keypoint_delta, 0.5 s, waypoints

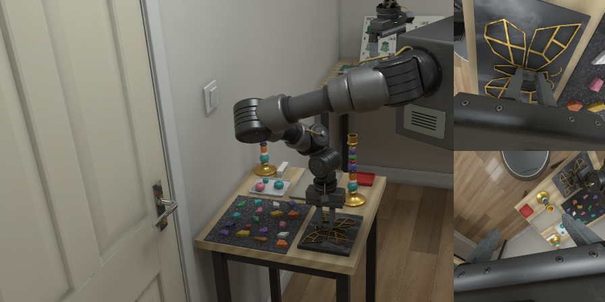R 433 505 1648, 0 100 0, -78 0 -63, 110. L 215 957 1470, 0 100 0, -92 0 39, 24. Camera 989, -4 42 91, 100 9 0

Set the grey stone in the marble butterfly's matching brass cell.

R500500500501500500500500500 L500503500506501498495501502
